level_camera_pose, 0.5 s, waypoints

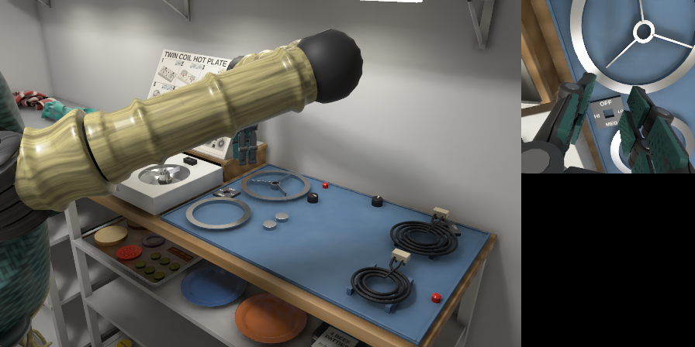R -45 471 1177, 0 100 0, 35 0 -94, 38. Base. Camera 1444, 0 41 91, 100 0 0
R489618544500600500535500406038 B500500500

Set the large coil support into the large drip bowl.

R510626545500600500534500406038
